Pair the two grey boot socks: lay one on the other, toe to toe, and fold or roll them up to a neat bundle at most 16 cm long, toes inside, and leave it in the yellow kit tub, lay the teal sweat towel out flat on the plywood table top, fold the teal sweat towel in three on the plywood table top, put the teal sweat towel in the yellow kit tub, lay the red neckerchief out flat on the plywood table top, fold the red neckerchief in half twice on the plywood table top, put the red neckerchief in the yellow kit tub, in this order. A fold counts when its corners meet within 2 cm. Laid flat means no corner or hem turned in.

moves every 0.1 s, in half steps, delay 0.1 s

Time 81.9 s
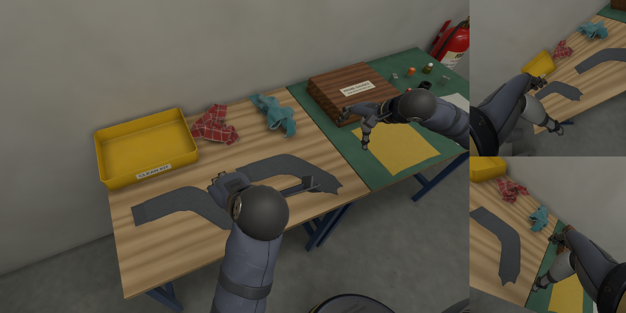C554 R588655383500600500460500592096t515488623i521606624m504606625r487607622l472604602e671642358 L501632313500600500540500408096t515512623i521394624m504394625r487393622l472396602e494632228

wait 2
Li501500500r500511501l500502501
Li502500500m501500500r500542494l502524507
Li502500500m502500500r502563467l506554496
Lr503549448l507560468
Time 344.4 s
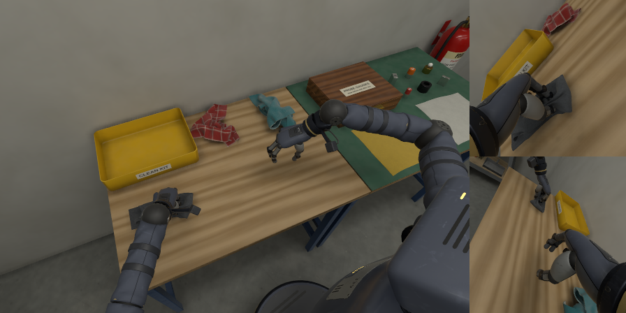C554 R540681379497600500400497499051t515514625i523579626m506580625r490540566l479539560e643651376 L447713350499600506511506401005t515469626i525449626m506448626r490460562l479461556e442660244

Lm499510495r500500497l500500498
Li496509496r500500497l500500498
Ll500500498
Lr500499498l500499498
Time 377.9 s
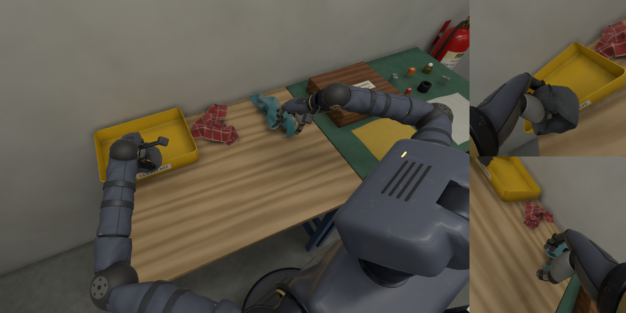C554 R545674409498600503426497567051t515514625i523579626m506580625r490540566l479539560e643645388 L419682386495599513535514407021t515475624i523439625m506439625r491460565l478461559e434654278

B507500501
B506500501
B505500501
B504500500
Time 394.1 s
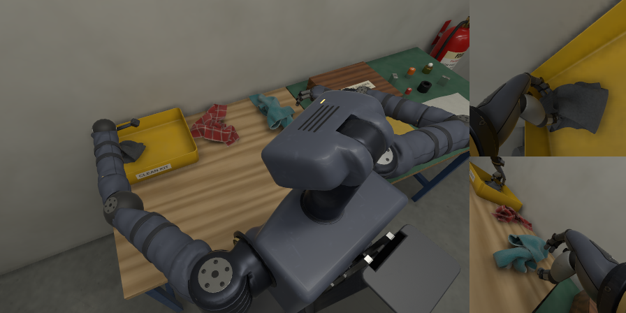C554 R570694452453586522423448537044t515517624i523576625m506576625r490540566l479539560e657644373 L378707413488599493555500416043t515485625i524427625m506427625r490460566l478461560e428656322

Lt500495500i500505500m500505500
Lt500495500i500505500m500505500
Lt500495500i500505500m500505500
Lt500495500i500505500m500505500
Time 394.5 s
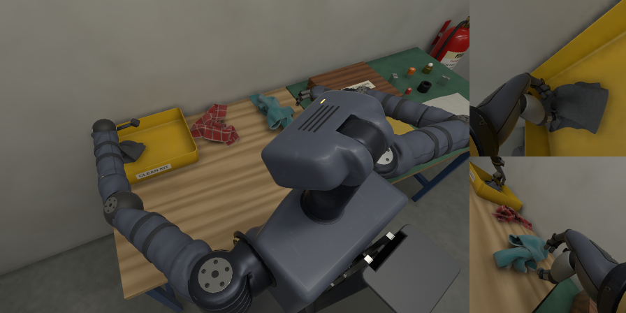C554 R570694452453586522423448537044t515517624i523576625m506576625r490540566l479539560e657644373 L378707413488599493555500416031t515479625i524433625m506433625r490460566l478461560e428656322

Lt500494500i500505500m500505500
Lt500494500i500505500m500505500
Lt500494500i500505500m500505500
Lt500494500i500505500m500505500
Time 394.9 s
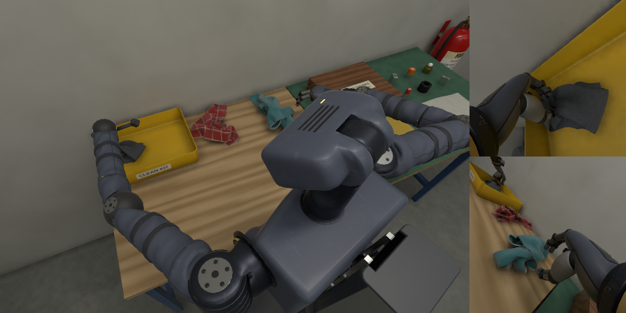C554 R570694452453586522423448537044t515517624i523576625m506576625r490540566l479539560e657644373 L378707413488599493555500416018t515473625i524440626m506439626r490460566l478461560e428656322

Lt500494500i500506500m500506500
Lt500494500i500506500m500506500
Lt500494500i500506500m500506500
Lt500493499i500506499m500506499
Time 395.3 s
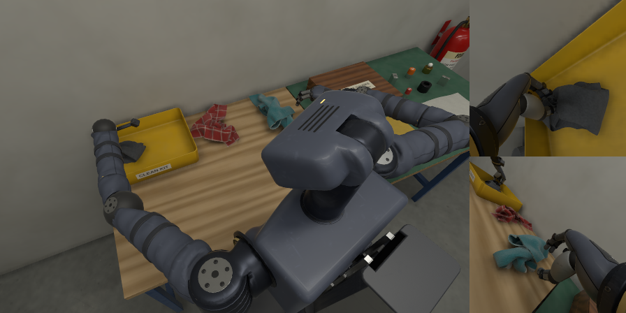C554 R570694452453586522423448537044t515517624i523576625m506576625r490540566l479539560e657644373 L378707413488599493555500416006t515467625i524446626m506446626r490460566l478461560e428656322

Lt500492499i499507498m500507499
Lt500493498i499504499m500503498
Lt501487496i498506498m499506496r500500499l501500499
Lt501481494i497509497m499509495r500500497l501500497
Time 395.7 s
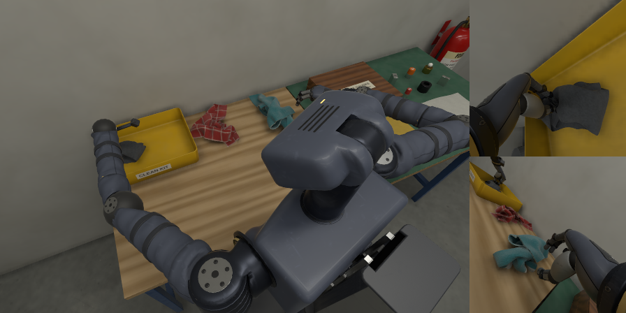C554 R570694452453586522423448537044t515517624i523576625m506576625r490540566l479539560e657644373 L378707413488599493555500416003t515467626i525449626m507447627r490460566l478461560e428656322

Lt502479493i497510496m499510495
Lr500500497l501500497
Lr500500497l501500497
Li496508497
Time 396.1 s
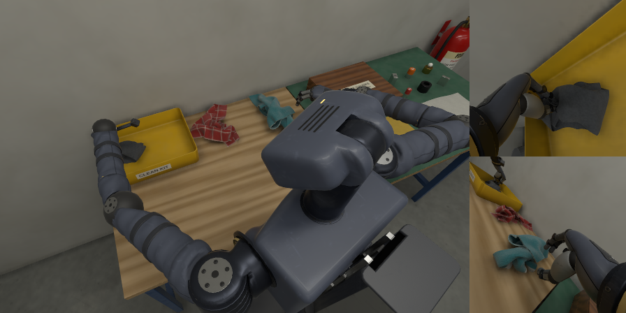C554 R570694452453586522423448537044t515517624i523576625m506576625r490540566l479539560e657644373 L378707413488599493555500416002t515466625i525450626m507448626r491460562l479461556e428656322

Lr500500497l500500498
Ll500500498
L500500500r499500497l500500498
Lr499499498l500499498
hold
L500500500r500499499l500499499
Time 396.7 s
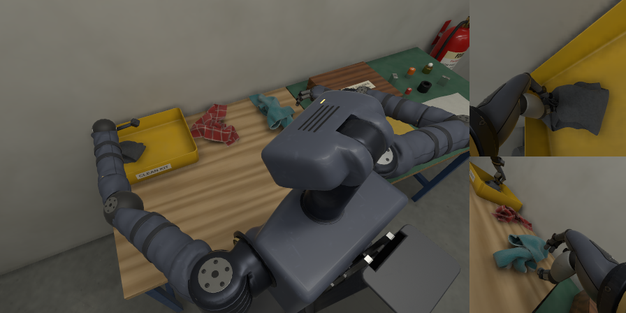C554 R570694452453586522423448537044t515517624i523576625m506576625r490540566l479539560e657644373 L378707413488599493555500416002t515466625i523450626m507448626r490459557l478459551e428656322

Lr500499499l500499499
hold
Lr500499499l500499499
Lr500498499
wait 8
L500502500
hold
hold
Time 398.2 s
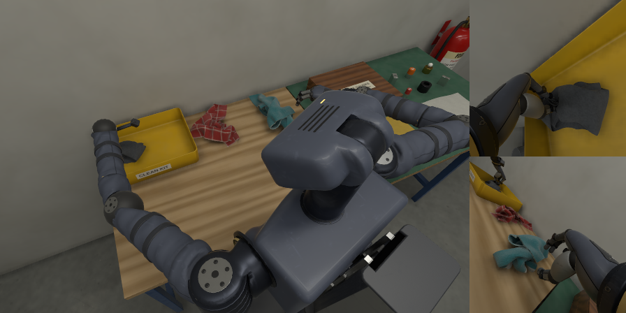C554 R570694452453586522423448537044t515517624i523576625m506576625r490540566l479539560e657644373 L378708413488599493555500416002t515466625i523450626m507448626r490457556l478458551e428656323

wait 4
L502492500
L504480499
L508468500500502500500
L516460502500506502500
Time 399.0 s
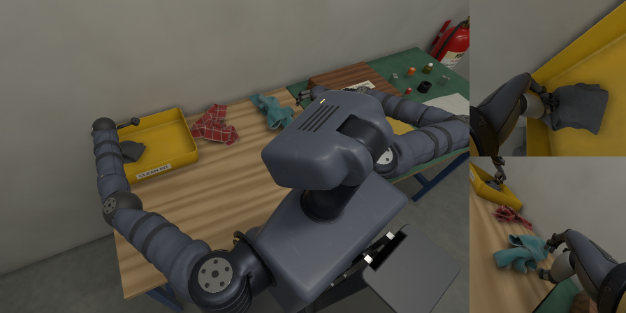C554 R570694452453586522423448537044t515517624i523576625m506576625r490540566l479539560e657644373 L379704413488599493554500416002t515466625i523450626m507448626r490457556l478458551e427655321

L530462505500512502500e486484484
L540470504499520504500
L548486504501526502500
L552500507502528500500
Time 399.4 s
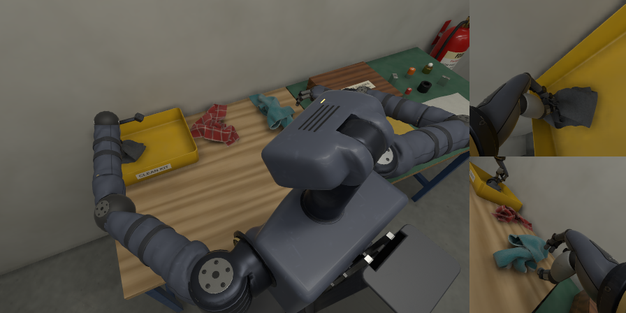C554 R570694452453586522423448537044t515517624i523576625m506576625r490540566l479539560e657644373 L387698414485599495543502410002t515466625i523450626m507448626r490457556l478458551e424654317

L548514506503524497500
L540522504504520491500
L528532503506516485500
L518536501507512481500
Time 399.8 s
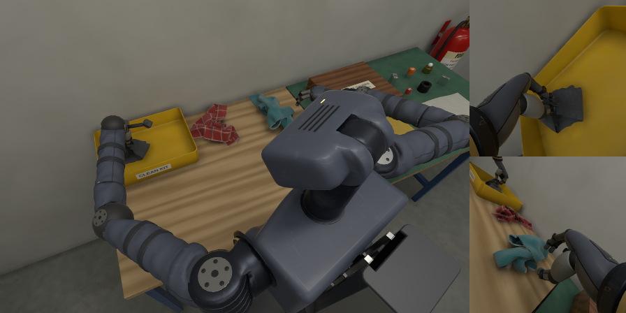C554 R570694452453586522423448537044t515517624i523576625m506576625r490540566l479539560e657644373 L396702416490599500528503404002t515466626i523450626m507448626r490457556l478458551e423658314

L510530501506508483500
L504520499505504489500
L502510499501502494500
hold
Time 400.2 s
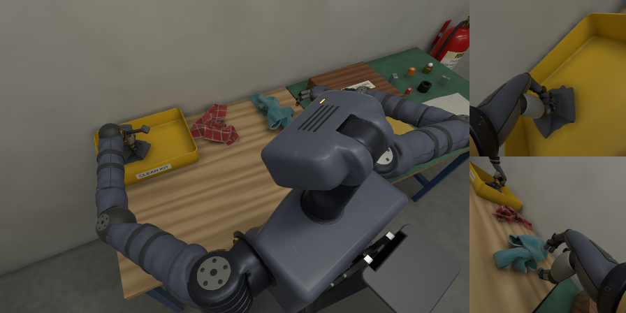C554 R570694452453586522423448537044t515517624i523576625m506576625r490540566l479539560e657644373 L397707415499600503525503403002t515466626i523450626m507448626r490457556l478458551e424661314

hold
hold
L502490500
L506480501
L514470503500502502500
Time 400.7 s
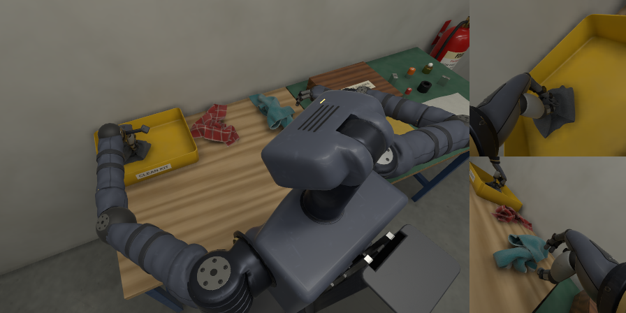C554 R570694452453586522423448537044t515517624i523576625m506576625r490540566l479539560e657644373 L398705416499600503525504403002t515466626i523450626m507448626r490457556l478458551e424660314

L523470506499504506500
L533484508498508508500
L539502508498512508500
L535522507500510502500
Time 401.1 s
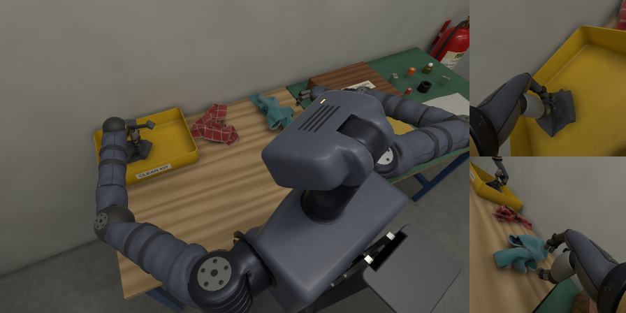C554 R570694452453586522423448537044t515517624i523576625m506576625r490540566l479539560e657644373 L404702417494600502519503402002t515466626i523450626m507448626r490457556l478458551e424660314

L526532504501508494500
L514532502501506490500
L508522502502504492500
L504512501501502496500
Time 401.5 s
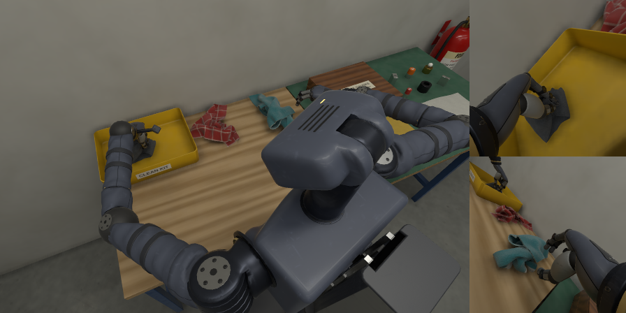C554 R570694452453586522423448537044t515517624i523576625m506576625r490540566l479539560e657644373 L408707418499600503515503401002t516466626i523450626m507448626r490457556l478458551e425663314

hold
hold
hold
L498504500
L497508503
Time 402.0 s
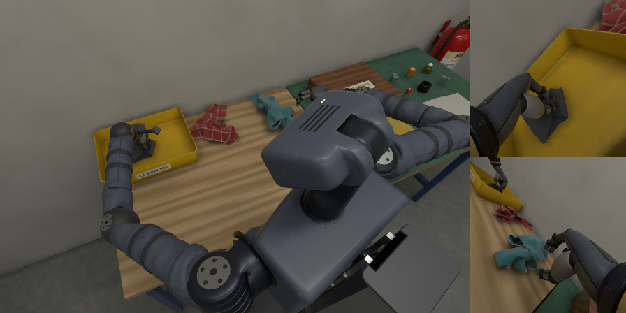C554 R570694452453586522423448537044t515517624i523576625m506576625r490540566l479539560e657644373 L408708418499600503514503401002t516466626i523450626m507448626r490457556l478458551e425663314

L496512509502498500500
L492510515506498501500
L489506520510498501500
L483504525510498501500
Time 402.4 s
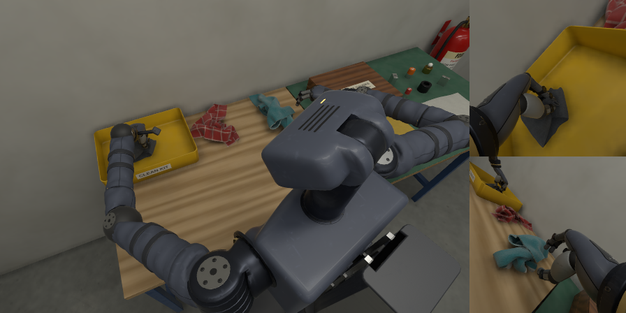C554 R570694452453586522423448537044t515517624i523576625m506576625r490540566l479539560e657644373 L407710421499600507516507401002t516466626i523450626m507448626r490457556l478458551e427664316

L483502527510496502500
L485502525512496503500
L489502520510498502500
L493502513
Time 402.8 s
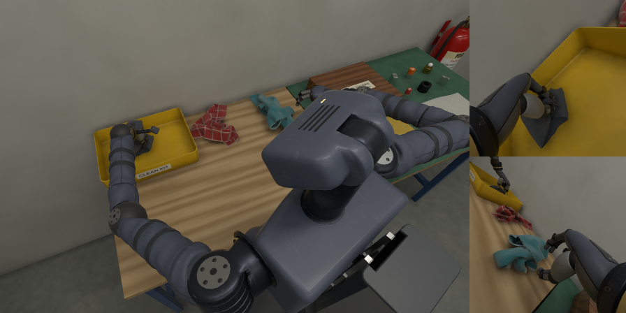C554 R570694452453586522423448537044t515517624i523576625m506576625r490540566l479539560e657644373 L404710427497599514518514403002t516466625i523450626m507448626r490457556l478458551e429664320

L496500507502500500500
hold
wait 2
Lt501483494i499506497m499507496r500500501l500500501
L500500498t500494497i500495500m500496498r500502503
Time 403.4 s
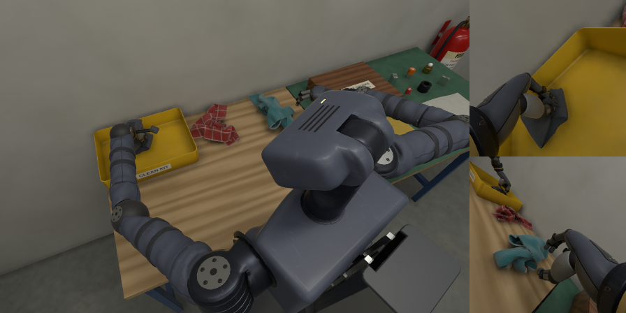C554 R570694452453586522423448537044t515517624i523576625m506576625r490540566l479539560e657644373 L403710427497599515518515403002t516466625i523450626m507448626r490457556l478458551e430664320

Lt500508499i501484501m500486500r500502505l501502505
L500498500t500513499i500480501m500482500r500502508l501503508
L502498500t500515500i500481498m500483500
Li500490499m500492500r500500504
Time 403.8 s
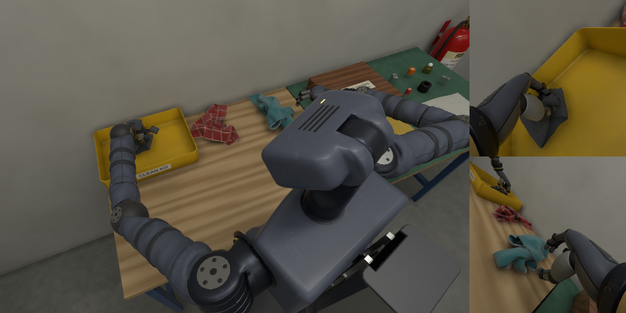C554 R570694452453586522423448537044t515517624i523576625m506576625r490540566l479539560e657644373 L403710427497599515518515403026t515475624i524434627m507433625r490460563l479461557e430664320

L502498499t500503500i500496499r500500502
Lt500499500
hold
L502498500
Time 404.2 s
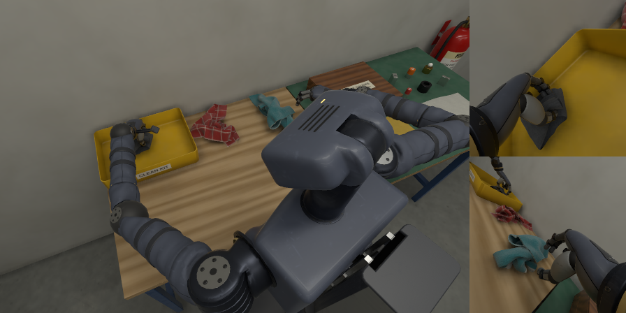C554 R570694452453586522423448537044t515517624i523576625m506576625r490540566l479539560e657644373 L404710427497599515517515403037t515479624i524428625m507428625r490460566l479461559e429664320

L502496500
L502496500
L502498499
L502498499
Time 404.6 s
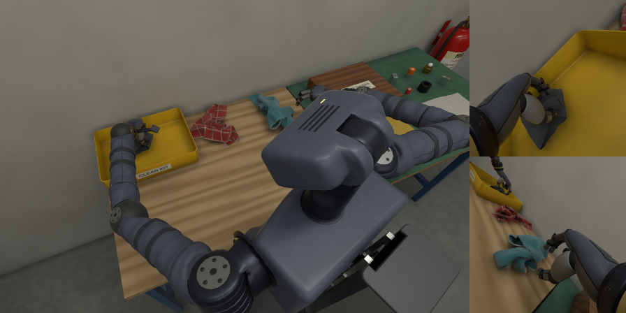C554 R570694452453586522423448537044t515517624i523576625m506576625r490540566l479539560e657644373 L404709427497599515517515403036t515479624i524428625m507428625r490460566l479461559e429664320

hold
L500496500
L498484500e493486496
L499466498
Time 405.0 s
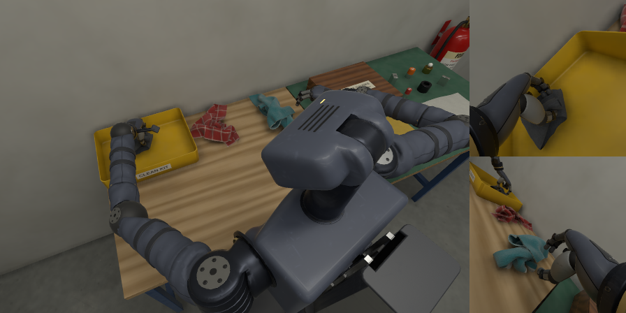C554 R570694452453586522423448537044t515517624i523576625m506576625r490540566l479539560e657644373 L404708427497599515517515403036t515479624i524428625m507428625r490460566l479461559e429663319

L499440496
L502422490t500504500i500495500m500496500
L513420474t500507500i500493500m500493500
L525432457498500500500
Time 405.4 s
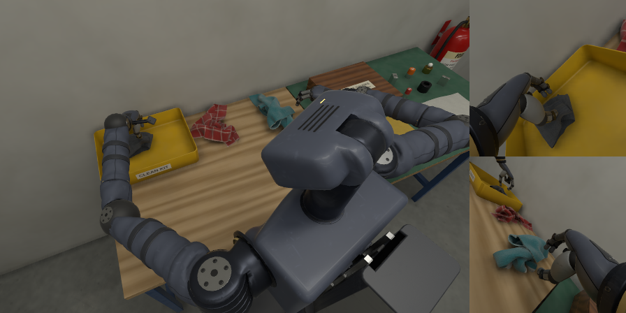C554 R570694452453586522423448537044t515517624i523576625m506576625r490540566l479539560e657644373 L405693425497599515518515403043t515482624i524423625m507424625r490460566l479461559e424658316

L538446440496502499500
L549458428494502499500
L556468419492502498500e469492434
L558468418493502496500e472488433
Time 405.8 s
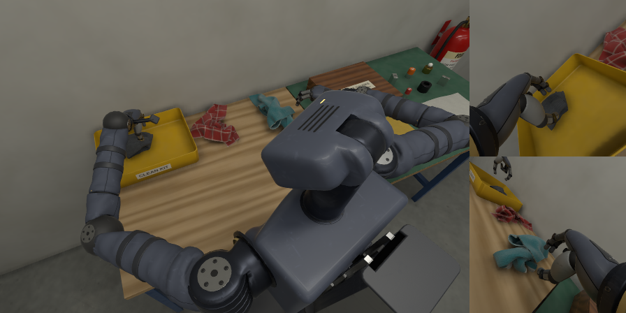C554 R570694452453586522423448537044t515517624i523576625m506576625r490540566l479539560e657644373 L415683410497599512517512402050t515486624i524421625m507421625r490460566l479461559e417657303

L556466417493502496500
L556468419492502498500
L558468420492502498500
L558468420492504498500
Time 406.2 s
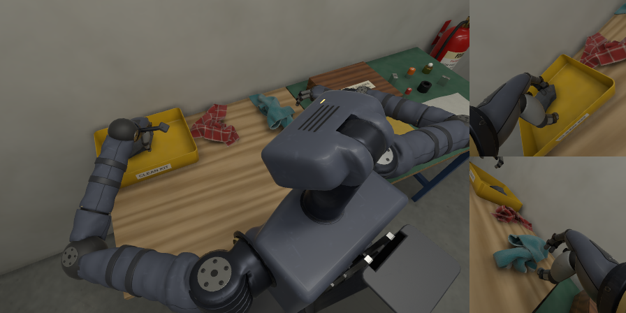C554 R570693452453586522423448537044t515517624i523576625m506576625r490540566l479539560e657644373 L427676393498600508516508402050t515486624i524421625m507421625r490460566l479461559e413654290

L555468421
L551470428494502499500
L539478444493502496500
L525484465
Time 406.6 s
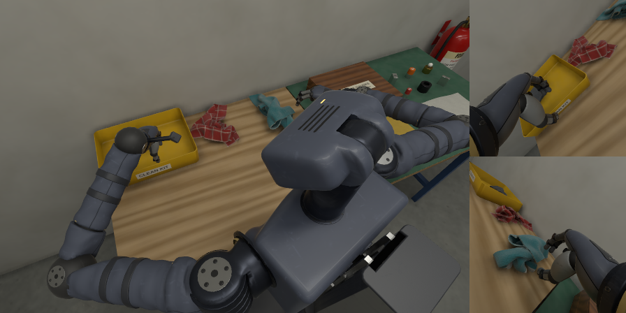C554 R570693452453586522423448537044t515517624i523576625m506576625r490540566l479539560e657644373 L438670378499600505514505401050t515486624i524421625m507421625r490460566l479461559e411651282

L513494483
hold
hold
hold
R496506501
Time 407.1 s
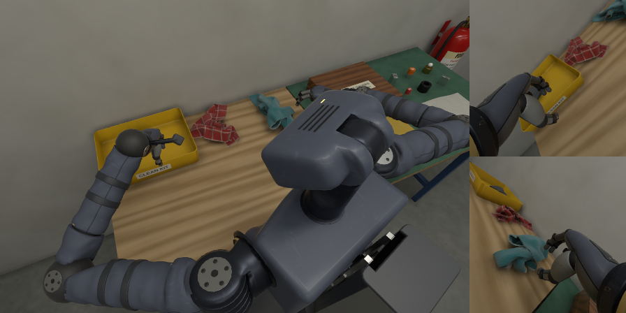C554 R570694452453586522423448537044t515517624i523576625m506576625r490540566l479539560e657644373 L439669376500600504514504401050t515486624i524421625m507421625r490460566l479461559e411651281

R491516504
R483528510
R476536513
R472538513
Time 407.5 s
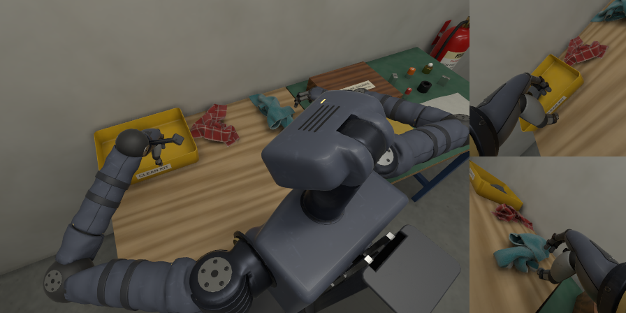C554 R568698453453586522423448537044t515517624i523576625m506576625r490540566l479539560e655646378 L439669376500600504514504401050t515486624i524421625m507421625r490460566l479461559e411651281

R467532514
R467522516
R469512515
R477506511
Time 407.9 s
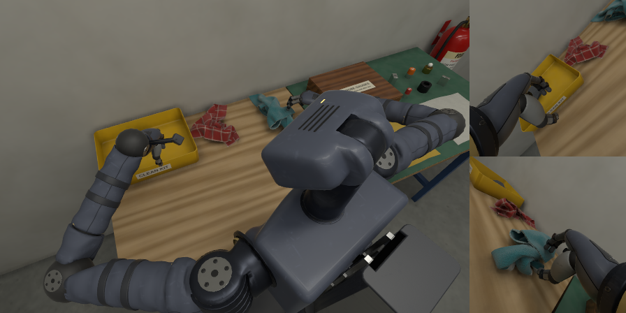C554 R561704457453586522423448537044t515517624i523576625m506576625r490540566l479539560e651647385 L439669376500600504514504401050t515486624i524421625m507421625r490460566l479461559e411651281

R484504506
hold
R498500501
hold
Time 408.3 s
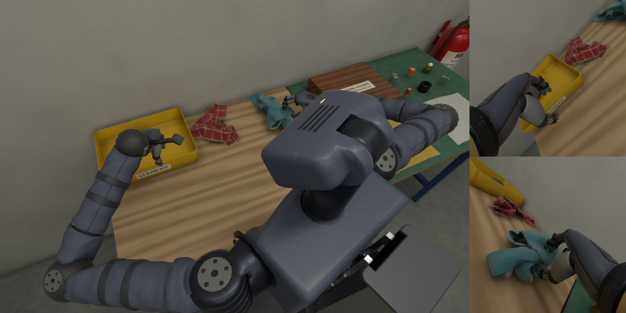C554 R558705458453586522423448537044t515517624i523576625m506576625r490540566l479539560e650647387 L439669376500600504514504401050t515486624i524421625m507421625r490460566l479461559e411651281

Rt500505500i500495500m500496500
hold
Ri500495500m500496500
Rt500503500i500495500m500496500
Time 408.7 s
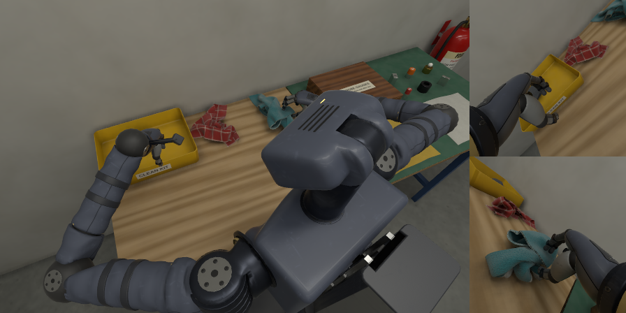C554 R558705458453586522423448537036t515521624i523572625m506573625r490540566l479539560e650647387 L439669376500600504514503401050t515486624i524421625m507421625r490460566l479461559e411651281

Rt500503500i500495500m500496500
Ri500495500m500496500
Rt499503500i500495500m500496500
Rt499503500i500495500m500496500
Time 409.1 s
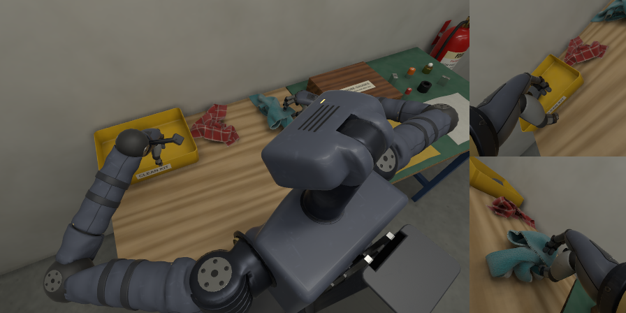C554 R558705458453586522423448537028t516524624i523566625m506568625r490540566l479539560e650647387 L439669376500600504514503401050t515486624i524421625m507421625r490460566l479461559e411651281

Rt500504500i500495500m500496500
Rt500504500i500495500m500496500
Rt500504500i500495500m500496500
Rt500504500i500495500m500496500
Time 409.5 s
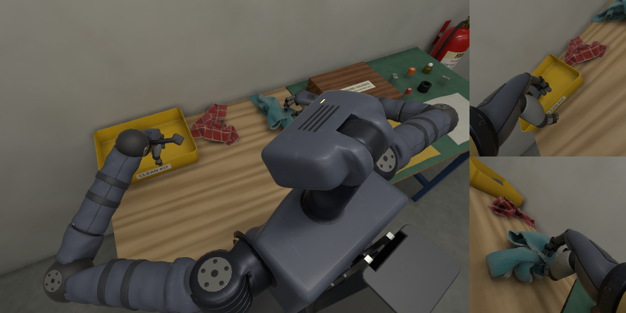C554 R558705458453586522423448537018t515528624i523560626m506563625r490540566l479539560e650647387 L439669376500600504514503401050t515486624i524421625m507421625r490460566l479461559e411651281

Rt500504500i500494500m500495500
Rt500505500i500494499m500495500
Rt500506500i500492499m500495500
Rt500505500i500493499m500495500
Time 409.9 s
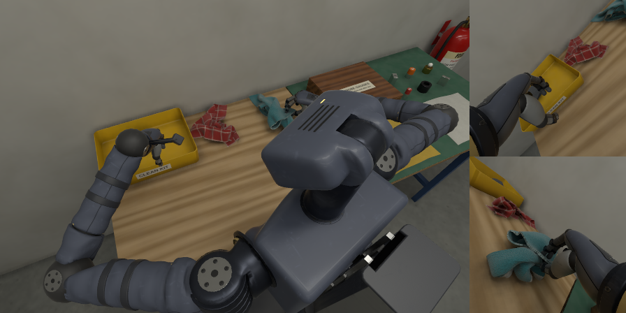C554 R558705458453586522423448537009t515532624i524554626m506557625r490540566l479539560e650647387 L439669376500600504514503401050t515486624i524421625m507421625r490460566l479461559e411651281

Rt501506500m500495500
Rt501507500i499494499m500495500
Rt501508499m500494499
Rt500503499m500493499
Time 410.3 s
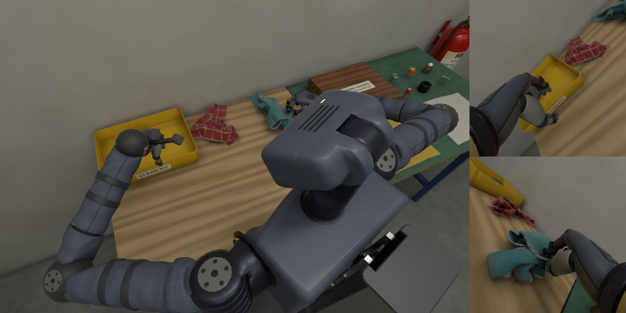C554 R558705458453586522423448537004t515533626i525551626m506553626r490540566l479539560e650647387 L439669376500600504514503401050t515486624i524421625m507421625r490460566l479461559e411651281

Rt501512497i498494498m500495498l500500499
Rt501518495i497493497m499494496r500500497l500500498
Rt502524493i497491497m499493495l500500497
Rr500500497
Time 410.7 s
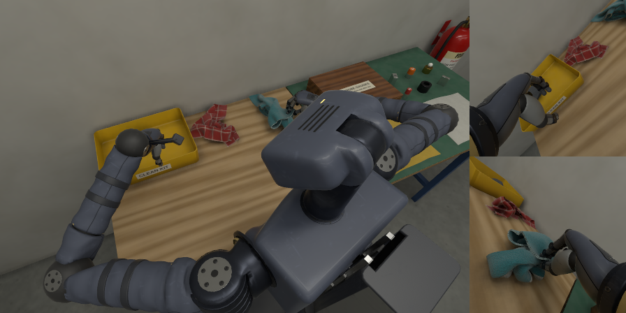C554 R558705458453586522423448537002t515534626i525551626m507552626r490540564l479539558e650647387 L439669376500600504514503401050t515486624i524421625m507421625r490460566l479461559e411651281

Rr500500497l501501497
Rr500500497
Rr500500497l501501498
Rr500501497l500500498
Rl500500498
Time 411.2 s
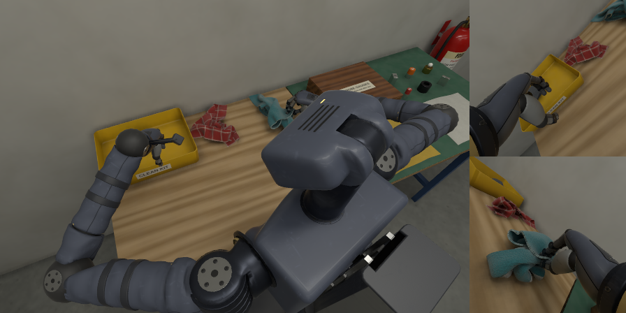C554 R558705458453586522423448537002t515535626i526551626m508552626r490541559l479540554e650647387 L439669376500600504514503401050t515486624i524421625m507421625r490460566l479461559e411651281

Rr500501497l500500498
Rl500501498
Rr500501498
Rl500501499
Rr500502499l500501499
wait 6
R501484496
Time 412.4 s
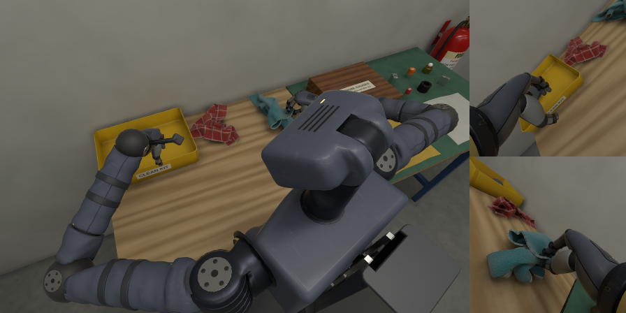C554 R558705458453586522423448537002t515535626i526551626m508552626r490543556l478542551e650647387 L439669376500600504514503401050t515486624i524421625m507421625r490460566l479461559e411651281

R500464492498502500500
R500438485496502501500e513484481
R498416483496502501500e517480475
R501402482494504500500
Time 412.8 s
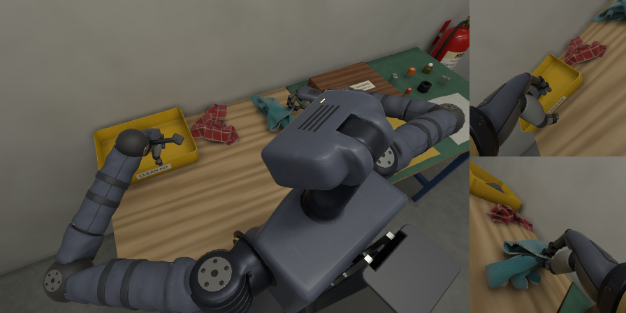C554 R558693456453586521423449539002t515535626i526551626m508552626r490543556l478542551e653643383 L439669376500600503514503401050t515486624i524421625m507421625r490460566l479461559e411651281

R499398479493504502500
R493394478493504502500
R485394478493504502500m498490495
R475396477491506502500
